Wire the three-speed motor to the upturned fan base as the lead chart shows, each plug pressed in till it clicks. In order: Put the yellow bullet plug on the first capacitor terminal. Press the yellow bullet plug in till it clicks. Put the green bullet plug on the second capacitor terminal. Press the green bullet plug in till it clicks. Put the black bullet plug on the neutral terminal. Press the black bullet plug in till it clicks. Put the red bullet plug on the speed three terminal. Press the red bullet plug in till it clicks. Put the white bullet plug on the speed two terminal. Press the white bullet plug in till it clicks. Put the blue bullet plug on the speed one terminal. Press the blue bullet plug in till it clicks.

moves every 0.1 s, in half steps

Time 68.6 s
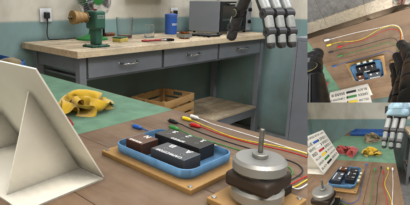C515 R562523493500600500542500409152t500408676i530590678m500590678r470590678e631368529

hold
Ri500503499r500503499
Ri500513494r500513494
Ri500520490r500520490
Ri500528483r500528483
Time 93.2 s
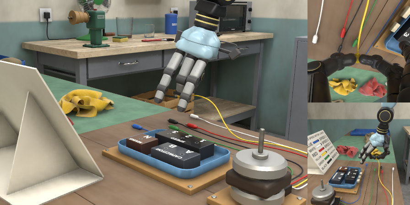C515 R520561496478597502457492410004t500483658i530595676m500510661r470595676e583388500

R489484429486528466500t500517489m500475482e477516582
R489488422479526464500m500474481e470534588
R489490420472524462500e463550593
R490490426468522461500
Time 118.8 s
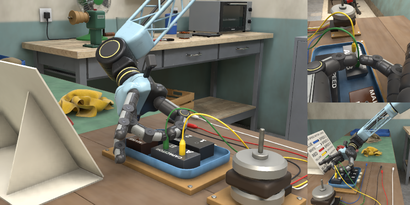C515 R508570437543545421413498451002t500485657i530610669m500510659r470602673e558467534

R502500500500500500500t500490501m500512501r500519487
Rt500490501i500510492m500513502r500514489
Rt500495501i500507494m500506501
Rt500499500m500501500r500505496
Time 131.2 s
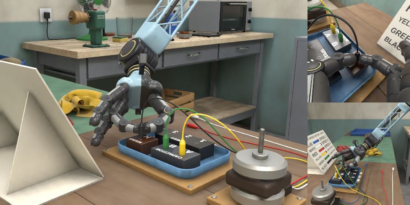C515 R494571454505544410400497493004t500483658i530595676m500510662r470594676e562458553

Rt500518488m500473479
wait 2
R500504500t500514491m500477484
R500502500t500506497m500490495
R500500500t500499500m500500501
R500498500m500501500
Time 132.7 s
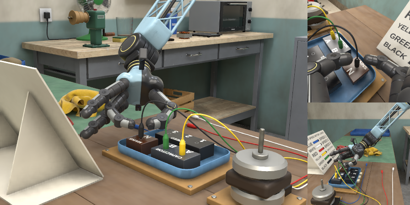C515 R494568450505544410400497493021t500476658i530615665m500520661r470617663e562455552

Rt500502500i500510493
Ri500507494r500505495
Rt500503500i500504496m500498500r500503497
Rt500502499i500502498m500497499r500501499
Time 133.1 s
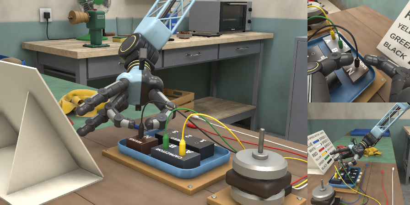C515 R494568450505544410400497493018t500478658i530623658m500519660r470624657e562455552

R501500498t500504498i500497503m500493497r500497503
Rt500502500i500501499m500498500r500501500
Rt500504501i500501499m500496501
Rt500503501m500497502
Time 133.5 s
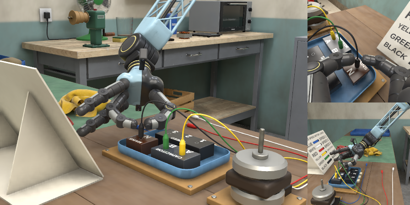C515 R494568450505544410400497493011t500481658i530624657m500515660r470624658e562455552

Rt500504500m500496500
Rt500505500m500495500
Rt500501500m500495500
Rt500502499i500500501m500496498
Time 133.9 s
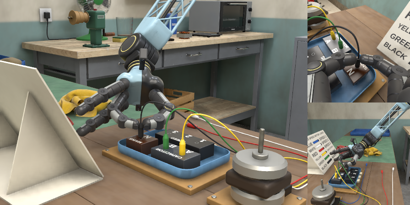C515 R494568450505544410400497493005t500483659i530624657m500512661r470624657e562455552

Rt500507495i500495504m500488492r500496504
Rt500513491i500493506m500481486r500493506
Rt500514491i500492506m500479485r500493506
Rt500515491i500492506m500478485r500492506
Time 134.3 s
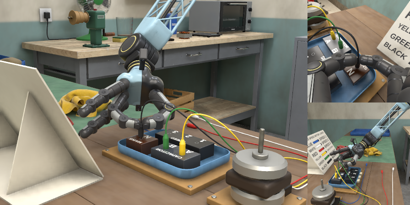C515 R494568450505544410400497493001t500485657i530617663m500510658r470618663e562455552

Ri500492506m500477486r500492506
Ri500492505m500477485r500492506
R500502500t500515491i500492505m500476485r500492505
R500506500t500516491i500492505m500476484r500492505
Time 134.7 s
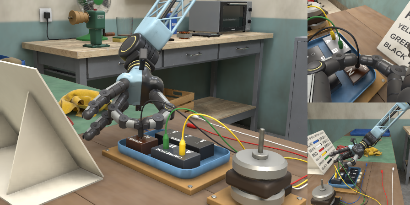C515 R494568450505544410400497493001t500485657i530608669m500510659r470608670e562456552

R500510502i500492505
R500516502i500492505r500494503
R500520502i500491504
R500522502i500493503r500495502
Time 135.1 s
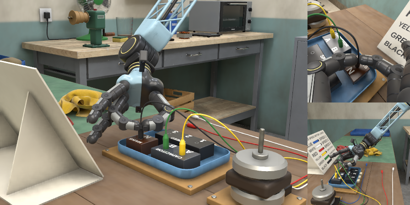C515 R494570450505544410400497493001t500486657i530597675m500510659r470601674e562457552

R500522500r500495502
R500520502r500495502
R500524502
R500522502
R500520502
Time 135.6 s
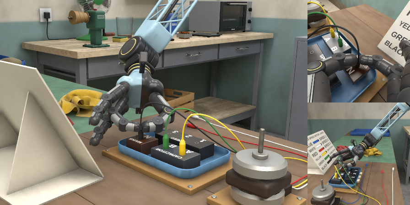C515 R494570450505544410400497493001t500486657i530595676m500510658r470596676e562457551

R500512502
R500504502t500515491
R500502502t500510494i500507497m500484490r500507497
R500500502t500499499i500517491m500499497r500520489
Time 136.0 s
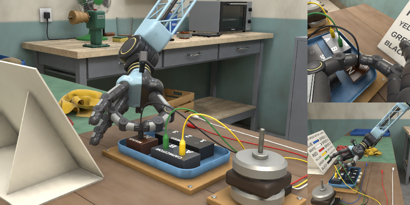C515 R494570450505545411400497493001t500485657i530596675m500510659r470597675e562457552

Rt500491502i500525485m500511501r500518489
Rt500490502i500519487m500512501r500517488
Rt500490502i500514489m500513502r500513489
Rt500496500m500505501r500510492
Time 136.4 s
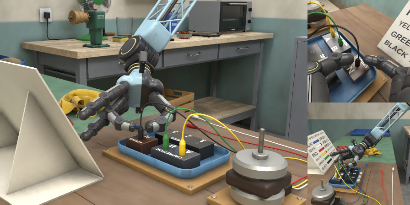C515 R494570451505544410400497493021t500477658i530620661m500521660r470619662e562457552

hold
Rm500499500
R500498502t500499500m500501500
R499492513t500497500m500503500
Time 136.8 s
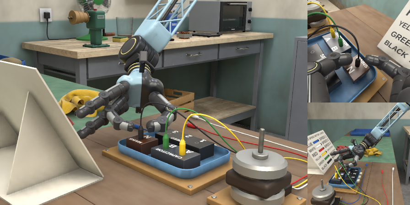C515 R494569451505544410400497493024t500475658i530624657m500523660r470624657e562457552

R500484527502500500500
R504468542513500501500
R510454549524500505500
R516450548532498506500t500499500
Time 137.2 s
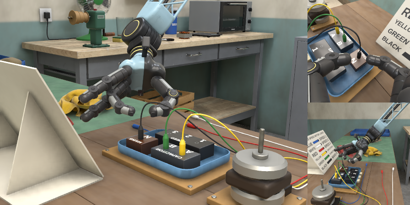C515 R495562460503554416400495493029t500473658i530624657m500525660r470624657e564444555

R520456540539498507500e518374473
R522462538541498507500e523372457
R527464543543498506500
R532468546543498508500
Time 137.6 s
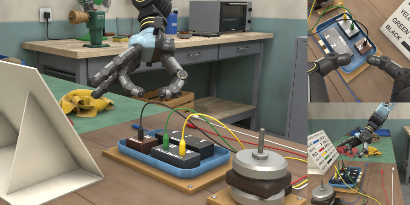C515 R500555470500576435401492491030t500472658i530624657m500525660r470624657e568418548

R537474551547498507500
R542480556551498508500
R544488555551498508500
R544498555549498509500
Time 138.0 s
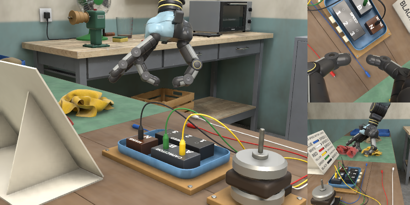C515 R509552482495593464401490488030t500472658i530624657m500525660r470624657e576395529

R541506552547498507500e532446385
R538512546545500506500e526466389
R535518543543500506500e523480383
R531522536538498505500e519494382
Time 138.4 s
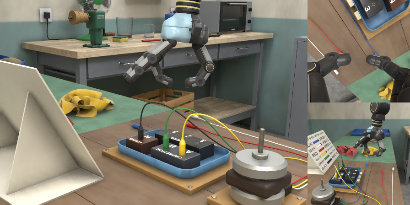C515 R517555493490599493402489484030t500472658i530624657m500525660r470624657e582387509

R526524531536498506500e516506381
R524526529534500506500e515518375
R523530525534500506500e516528371
R522534523534498504500e517542366
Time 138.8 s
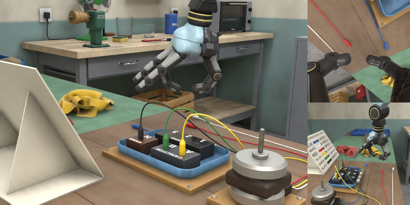C515 R522561500486598515402489481030t500472658i530624657m500525660r470624657e585389487

R520538522534498504500e520554361
R517540520534500506500e523568358
R517546519535500508500e526586354
R516548517532498506500e527594366
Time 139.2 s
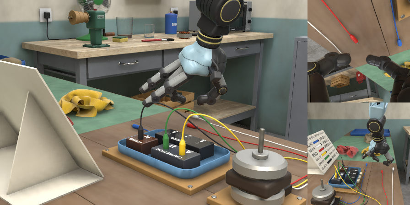C515 R526569505482591537403490479030t500472658i530624657m500525660r470624657e588403460

R511538510522498505500e521574408
R503524505511500503500
R501510504
hold
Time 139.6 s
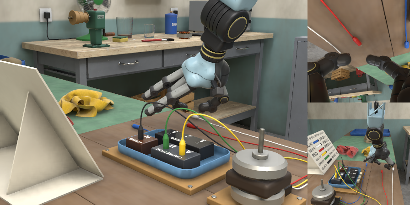C515 R527574507481588543403490478030t500472658i530624657m500525660r470624657e591412449

hold
hold
R499522502
R499542502
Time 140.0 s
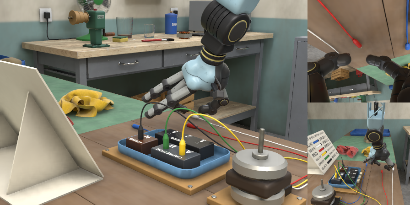C515 R527577507481588543403490478030t500472658i530624657m500525660r470624657e590414448

R500546502
R500534500
R500524500
R500520500
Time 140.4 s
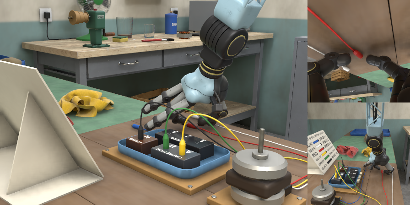C515 R526584507481588544403490478030t500472658i530624657m500525660r470624657e588422446

R502516500
R502512500
R500510500t500501501m500498500
Rt500504502m500495500
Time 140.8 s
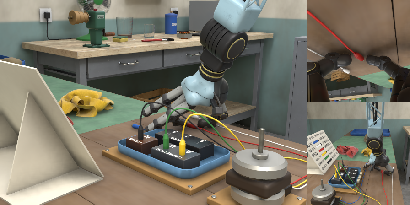C515 R527585507481588544403490478027t500474656i530624657m500525660r470624657e587423446

Rt500503502
Rm500495500
Rt500502502m500495500
R498508499500502502500m500495500
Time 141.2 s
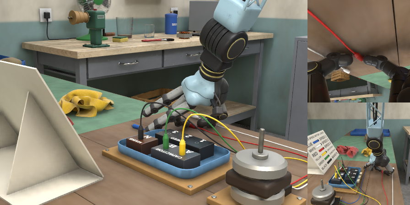C515 R527585507481588544403491478019t500476656i530624657m500518660r470624657e587423447

Rt500502502m500495500
Rt500503501m500495500
Rt500503501m500495500
Rt500500501m500499500
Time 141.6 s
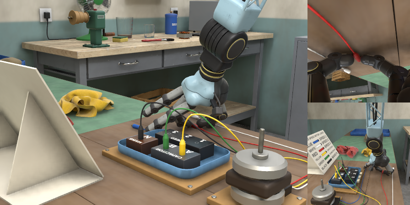C515 R527585507482588544403491479011t500479656i530624657m500513660r470624657e587423447

Rt500501501i500499501m500496498r500499501
Rt500503500i500494505m500493496r500494505
Rt500505499i500493506m500490495r500493506
Rt500505499i500493506r500492506
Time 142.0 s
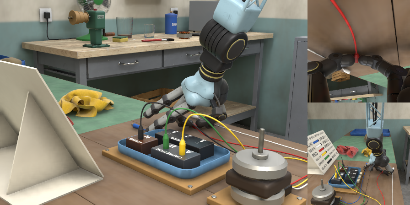C515 R527585507481588544403490479006t500480656i530621660m500509658r470619662e587423446

R498506499t500505500i500492506m500493497r500492506
Rr500492506
Rt500505499i500492506r500492505
Rt500506499i500492506m500492496r500492505
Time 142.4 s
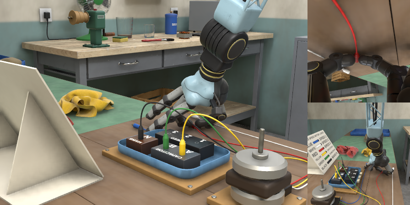C515 R527585507481588543403489479005t500481656i530618662m500509659r470609668e588423446

Rr500492505
Ri500492506r500492505
Rt500506498m500490495r500492505
R500500502t500511495i500492506m500483490r500495503
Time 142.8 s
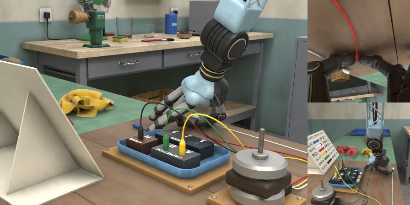C515 R526585507480588543403489479005t500481657i530617664m500509659r470600674e588423446

R500490502t500516492m500475483r500497501
R500478502t500517491i500492506
R502470501i500492505m500474482r500498501
R500468500t500514493i500493504m500478486r500495502
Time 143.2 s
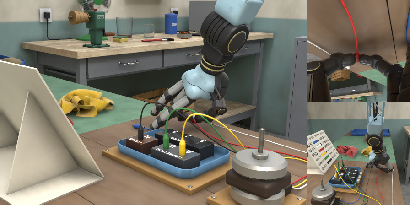C515 R527580507481588544403489478004t500482658i530607671m500510661r470598675e589420446

R498468500t500510495i500493504m500483490r500492503
R500470500t500508496i500493504m500486492r500495502
R500474500i500494503r500499501
R500484500r500502500
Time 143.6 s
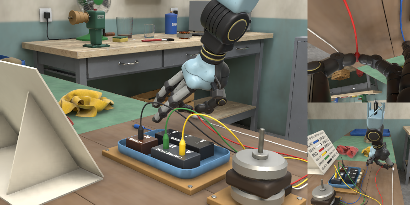C515 R527574507481588544403489479004t500482658i530599675m500509661r470593677e591414448

hold
Ri500498501r500501499
hold
hold
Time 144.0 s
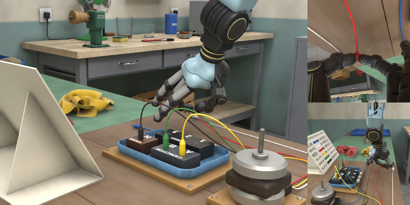C515 R527574507481588544403490479004t500482658i530597676m500509661r470594677e591413448

R500490498494500499500
R499476494484504500500
R496466493475506500500t500510494i500499500m500484490r500501500
R493464489469506501500t500511493m500482488
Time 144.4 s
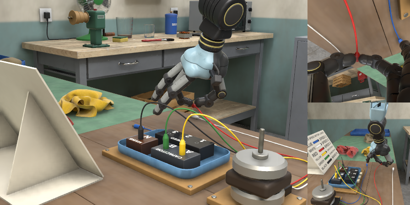C515 R526569505482593533402487483004t500482658i530596676m500509661r470595676e589404458

R492464485467508502500t500513492m500479486e481426624
R492464485467508502500t500515491i500499500m500476483e485436623
R494468485469506499500t500517490m500474481e487446623
R494470483471506499500t500517489m500473480
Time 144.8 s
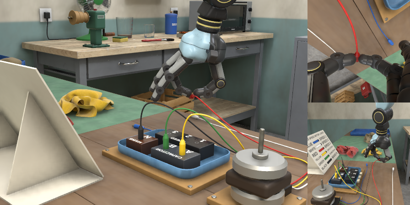C515 R525562501482597513402483491004t500482658i530595676m500509661r470595676e586391482

R491472482471506501500
R489474480469506501500e491472626
R491476480469506499500e493480625
R490476478469506499500e495488623
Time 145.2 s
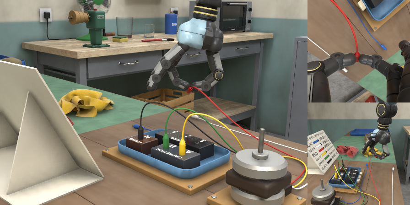C515 R523557496482598494402482499004t500482658i530594676m500509661r470595676e584385505

R490478476469506501500
R489480474469506501500
R488482474469506501500
R487484472469506501500e496522618
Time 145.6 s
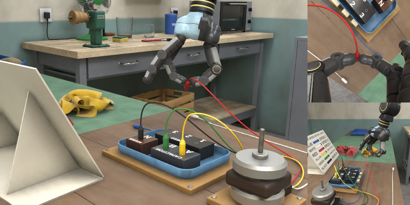C515 R520553490480595476402481508004t500482658i530595676m500509661r470595676e584385528

R488486468467506500500e496532618
R487488464465506500500e496546627
R483490465464508503500e495560633
R483494463461508501500e495578639
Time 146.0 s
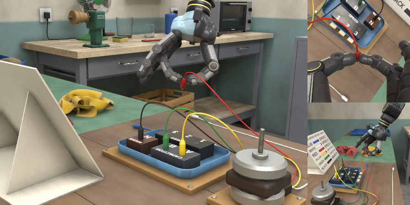C515 R517550482478587455403484517004t500482658i530595676m500509661r470595676e583392551

R483498457459508502500e496600643
R482502459459508502500e499618638
R483506465462508503500e504622627
R486510466464508503500
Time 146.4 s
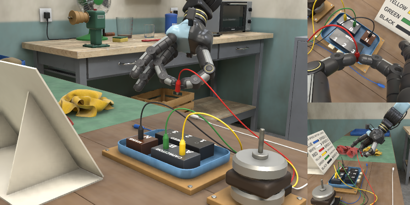C515 R514551473474572436404489526004t500482658i530595676m500509661r470595676e582413575

R488514466466508502500
R489518472467508502500
R490520476469506501500e516638574
R490522476470506503500e519634561
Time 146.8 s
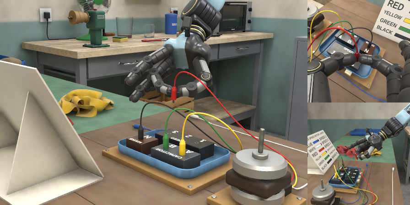C515 R511554467471556423405495532004t500482658i530595676m500509661r470595676e584439592

R489532474472506503500
R490546476476506502500
R494544483486504501500
R498530490
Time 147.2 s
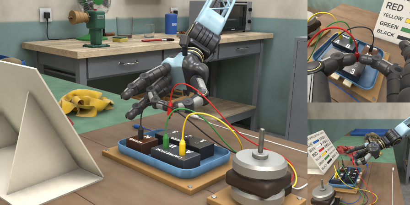C515 R509562463468545417407498536004t500482658i530595676m500509661r470595676e586464598

R499516496498502500500
R501508498t500514492i500498501m500478485r500498501
Rt500510494i500495502m500483489r500495502
Rt500508495i500497501m500486491r500496501
